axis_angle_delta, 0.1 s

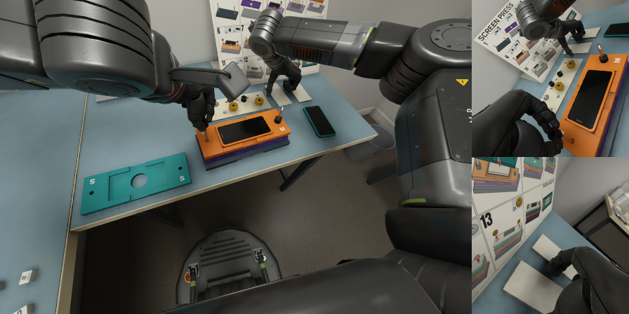R 624 -284 22, 0 -1 -100, 18 -98 1, 65, tips 15 6 125, 24 87 126, 7 87 125, -10 40 66, -21 39 59. L 423 -5 134, -1 0 -100, -90 44 1, 13, tips 16 -32 124, 23 -59 125, 6 -60 125, -10 -42 57, -22 -42 52. Base. Camera 180 -17 399, 47 -13 -87, -20 -98 5

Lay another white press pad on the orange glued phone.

right position: 0.0 0.0 -1.0; gripper: 5.8; thumb: 0.0 0.3 0.0; index: 0.0 -0.4 0.0; middle: 0.0 -0.5 0.0; ring: 0.0 0.0 0.0; little: 0.0 0.0 0.0
left position: 0.0 0.0 -0.7; rotation: 0.01 -1.00 -0.08 0.1; gripper: 0.0; thumb: 0.0 -0.7 -0.2; index: -0.1 0.3 -0.1; middle: -0.1 0.4 -0.2; ring: 0.0 0.0 0.0; little: 0.1 0.1 0.1
base: 0.0 0.0 0.0
